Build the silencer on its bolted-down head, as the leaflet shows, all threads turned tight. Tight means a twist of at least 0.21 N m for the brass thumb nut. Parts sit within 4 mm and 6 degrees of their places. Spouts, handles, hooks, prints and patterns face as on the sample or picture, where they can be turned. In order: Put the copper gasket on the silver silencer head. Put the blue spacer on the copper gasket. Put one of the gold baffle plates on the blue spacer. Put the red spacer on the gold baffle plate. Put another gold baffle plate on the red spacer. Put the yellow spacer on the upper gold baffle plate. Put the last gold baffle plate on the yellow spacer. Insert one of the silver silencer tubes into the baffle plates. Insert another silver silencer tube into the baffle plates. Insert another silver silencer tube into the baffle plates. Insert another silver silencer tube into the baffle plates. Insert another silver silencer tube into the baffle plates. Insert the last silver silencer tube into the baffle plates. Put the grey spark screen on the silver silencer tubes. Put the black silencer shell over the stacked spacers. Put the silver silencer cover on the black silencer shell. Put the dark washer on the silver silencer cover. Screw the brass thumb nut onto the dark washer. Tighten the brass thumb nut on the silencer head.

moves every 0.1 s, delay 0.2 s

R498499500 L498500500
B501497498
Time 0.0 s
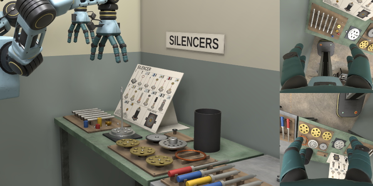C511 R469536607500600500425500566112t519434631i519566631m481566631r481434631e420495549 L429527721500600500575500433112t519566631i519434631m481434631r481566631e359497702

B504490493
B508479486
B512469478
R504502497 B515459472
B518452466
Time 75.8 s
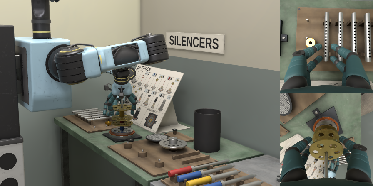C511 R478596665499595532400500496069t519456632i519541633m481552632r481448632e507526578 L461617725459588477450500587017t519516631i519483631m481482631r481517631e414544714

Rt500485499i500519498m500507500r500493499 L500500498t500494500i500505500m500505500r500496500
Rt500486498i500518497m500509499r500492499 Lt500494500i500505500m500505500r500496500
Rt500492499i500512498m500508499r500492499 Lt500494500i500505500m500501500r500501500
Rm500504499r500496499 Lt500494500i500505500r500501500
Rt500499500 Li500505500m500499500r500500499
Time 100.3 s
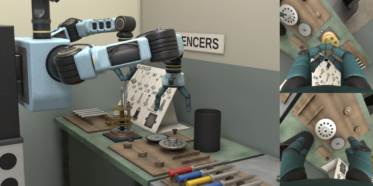C511 R528584621500600500401500517107t519439631i519562631m481561631r481439631e513521546 L481563663498600495404500526000t519506630i519493630m481487631r481513631e419515708

hold
hold
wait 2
L498500498
L498501495
L496504490
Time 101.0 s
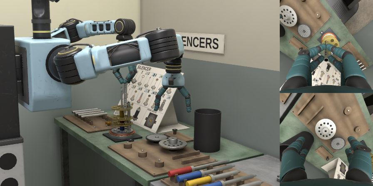C511 R528584621500600500401500517107t519439631i519562631m481561631r481439631e513521546 L481565662498600495403500526000t519506630i519493630m481487631r481513631e419516708

L496508487
L496516489501500500500
L497524494503500499500
L498533498507500498500
L499539501512500496500
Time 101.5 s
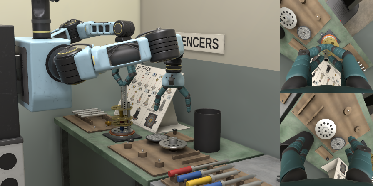C511 R528584621500600500401500517107t519439631i519562631m481561631r481439631e513521546 L480568658498600496404500526000t519506630i519493630m481487631r481513631e421517708

L499541500516500495500
L498539499517500495500e517502489
L498533498513500496500e515502490
L498527498e511503493
L499519499504501499500t500497499
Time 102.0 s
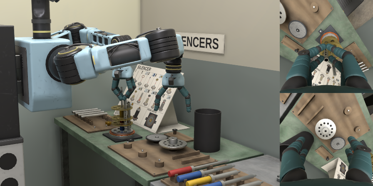C511 R528584621500600500401500517107t519439631i519562631m481561631r481439631e513521546 L480584659503599514403500526000t519506630i519493631m481487631r481513631e426519705

L499512500
hold
hold
Lt500498499
hold
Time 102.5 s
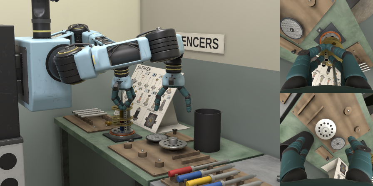C511 R528584621500600500401500517107t519439631i519562631m481561631r481439631e513521546 L480591659505598519404500527000t519505630i519492631m481487631r481513631e428520704

hold
Lt500499500i500502499m500505498r500495498
Lt500505500i500497500m500501499r500499499
Lt500511500i500491500m500496499r500503499
Lt500512501i500489501m500495500r500505500
Lt500509501m500495500
Li500495500m500497500
Lt500501500i500499500m500499500
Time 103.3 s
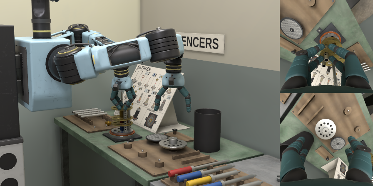C511 R528584621500600500401500517107t519439631i519562631m481561631r481439631e513521546 L480591659505598519404500527016t519516631i519484631m481484631r481516631e428520704

hold
L499498499
L498495499
L497487495
L496477488
L493467483
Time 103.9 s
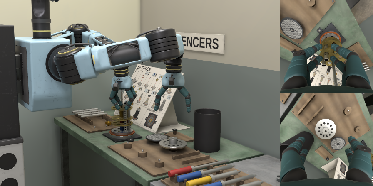C511 R528584621500600500401500517107t519439631i519562631m481561631r481439631e513521546 L480589658505598519404500527020t519518631i519482631m481482631r481518631e428519704

L490460482499500500500
L488454492498501500500
L487448510498502501500
L486447530497504502500e467486516
L484450545495507504500e459492521
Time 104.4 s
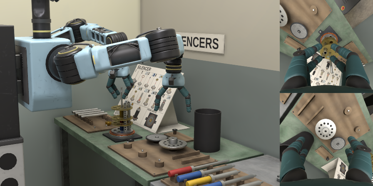C511 R528584621500600500401500517107t519439631i519562631m481561631r481439631e513521546 L477573654505598517404500528020t519518631i519482631m481482631r481518631e425513704

L482461557493511508500e456502524
L480476566490516512500e457512524
L479489573488520514500e460519522
L479497577486522515500e466521518
L478500579485523515500e472520514
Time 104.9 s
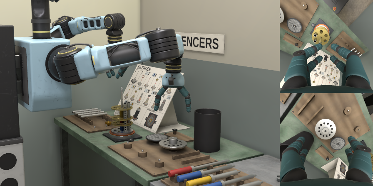C511 R528584621500600500401500517107t519439631i519562631m481561631r481439631e513521546 L470559676496600506410494544020t519518631i519482631m481482631r481518631e408514713

L478501580484523515500e480514509
L477501579483523514500e488501503
L477502579482523513500e497491498
L478506576483522511500e505487495
L480512571484519509500e514492495
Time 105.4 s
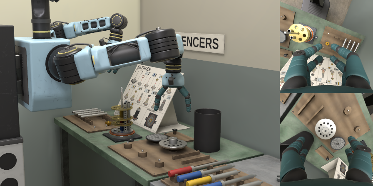C511 R528584621500600500401500517107t519439631i519562631m481561631r481439631e513521546 L460559711473595485433493574020t519518631i519482631m481482631r481518631e399518717

L482526560488515507500e518501497
L485544548492511505500e517513500
L487561537496507504500e514522502
L489570530e513527503
L491574526500503502500e514529501
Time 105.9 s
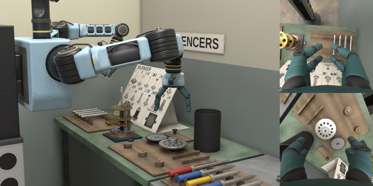C511 R528584621500600500401500517107t519439631i519562631m481561631r481439631e513521546 L454573733462589475448501585020t519518631i519482631m481482631r481518631e404520716

L491574524
L492569520501502501500
L494560514
L496545509
L497529504501501500500
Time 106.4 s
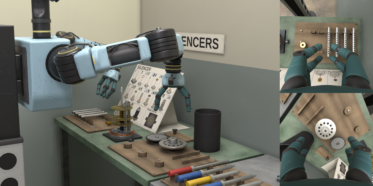C511 R528584621500600500401500517107t519439631i519562631m481561631r481439631e513521546 L452601742459588475450501586020t519518631i519482631m481482631r481518631e410532716

L498515501
hold
hold
hold
hold
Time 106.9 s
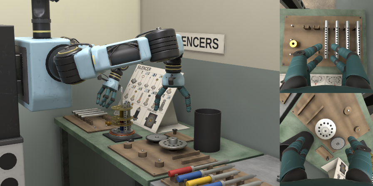C511 R528584621500600500401500517107t519439631i519562631m481561631r481439631e513521546 L451607742459588476450500587020t519518631i519482631m481482631r481518631e412536716

hold
hold
L499499498
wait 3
L499501498i500499500
L499504498
L499511498
L499518498
L499522498
L500522498
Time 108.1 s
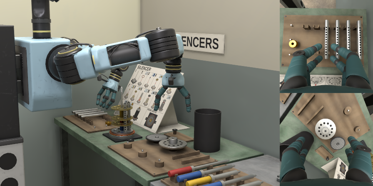C511 R528584621500600500401500517107t519439631i519562631m481561631r481439631e513521546 L451609742459588476450500587021t519518631i519481631m481482631r481518631e412537716

L500516499
L499509499501500500500
hold
hold
hold
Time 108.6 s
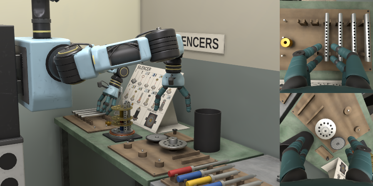C511 R528584621500600500401500517107t519439631i519562631m481561631r481439631e513521546 L451616742459588476450500587021t519518631i519481631m481482631r481518631e414541715

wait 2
L499500499t500494500i500505500m500505500r500495500
L499501499
Lt500494500i500505500r500494500
Lt500494500i500505500m500505500r500494500
Lt500494500i500505500m500502500r500494500
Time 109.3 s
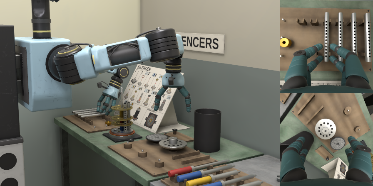C511 R528584621500600500401500517107t519439631i519562631m481561631r481439631e513521546 L451617742459588477450500587012t519513631i519485631m481485631r481515631e414541715

Lt500494500i500505500m500500499r500499500
Lt500495500i500505500m500500499r500500499
Li500505500
Li500501500m500501500r500496499
Lt500496498i500506497m500506498r500491497
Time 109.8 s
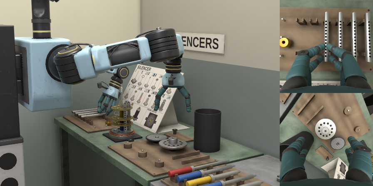C511 R528584621500600500401500517107t519439631i519562631m481561631r481439631e513521546 L451617742459588477450500587000t519506632i519491631m481485631r481514632e414541715

Li500505497
hold
hold
hold
hold
L499497498
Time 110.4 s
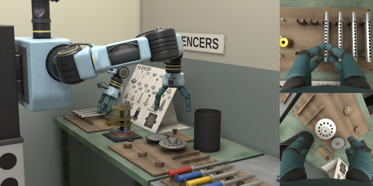C511 R528584621500600500401500517107t519439631i519562631m481561631r481439631e513521546 L451617742459588477450500587000t519504631i519492631m481486631r481512631e414541715

L498493498501500499500
L496488497501500498500
L492479495502500496500t500498498i500504498
L489471493503500495500t500498499
L483463490504500493500t500498499e456475512
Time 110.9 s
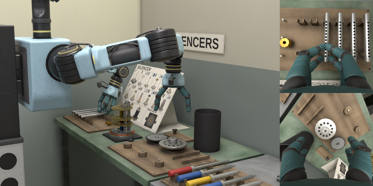C511 R528584621500600500401500517107t519439631i519562631m481561631r481439631e513521546 L451615742460589478451500587000t519504631i519492631m481486631r481512631e410538716

L478458487504500492500t500498499e447473509
L472457483505500491500e438479506
L467458480505500490500
L466464479505500490500
L467471480504500491500i500503499
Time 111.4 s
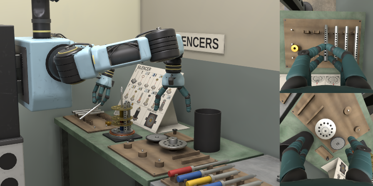C511 R528584621500600500401500517107t519439631i519562631m481561631r481439631e513521546 L443600738470594484451499587000t519505631i519492630m481486631r481512631e387529720

L472479483503500493500
L477486486502500495500t500498499
L483491489501500497500
L487494492501500498500
L490496494
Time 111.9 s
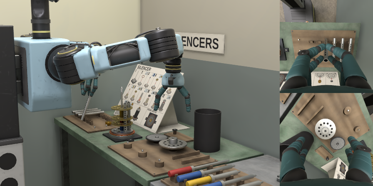C511 R528584621500600500401500517107t519439631i519562631m481561631r481439631e513521546 L431590731482598490451500587000t519505631i519492631m481486631r481512631e367533717

L493495495501500499500
L494492495501500499500
L496486494501500498500
L499478490
L503471485
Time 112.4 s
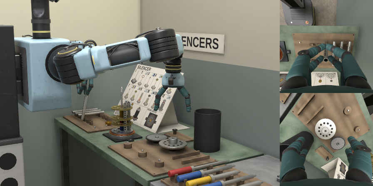C511 R528584621500600500401500517107t519439631i519562631m481561631r481439631e513521546 L428588729484598491451500587000t519505631i519492631m481486631r481512631e362534716

L510464476501500499500
L516460468501500498500
L522458457501500498500
L526459449501500498500e525475505
L530461443501500498500
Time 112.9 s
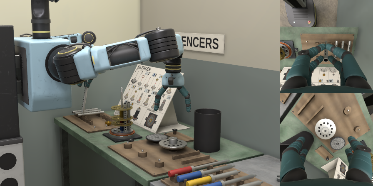C511 R528584621500600500401500517107t519439631i519562631m481561631r481439631e513521546 L431575721486599493451500587000t519505631i519492631m481486631r481512631e364531716

L533462440501499497500
L534465438501499497500
L536467438500500497500
L538472438500500497500
L541476439500500497500e553464489
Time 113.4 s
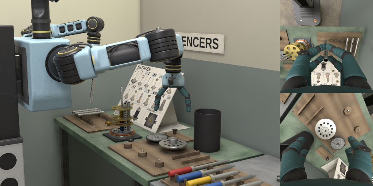C511 R528584621500600500401500517107t519439631i519562631m481561631r481439631e513521546 L444560698490599496450499587000t519505631i519492631m481486631r481512631e379519718

L545483442500500497500e555466484
L547489445500500497500e556470480
L545495451500500497500
L541498458500500497500
L532500468500500497500
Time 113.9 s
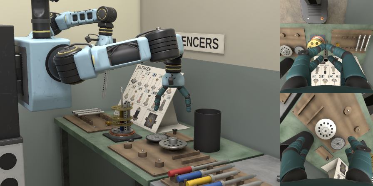C511 R528584621500600500401500517107t519439631i519562631m481561631r481439631e513521546 L462552675492600497451499587000t519505631i519492631m481486631r481512631e401505711

L524501477
L515501486
L508500492
L503500496
hold
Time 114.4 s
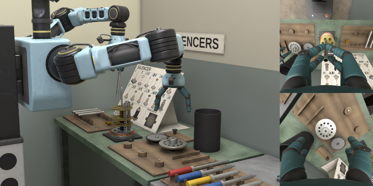C511 R528584621500600500401500517107t519439631i519562631m481561631r481439631e513521546 L474552664495600498451499587000t519505631i519492631m481486631r481512631e412503706

hold
hold
hold
hold
hold
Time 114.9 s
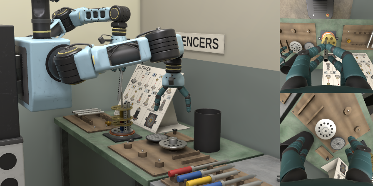C511 R528584621500600500401500517107t519439631i519562631m481561631r481439631e513521546 L475552663495600497451500587000t519505631i519492631m481486631r481512631e413503706

L499499501
hold
hold
hold
hold
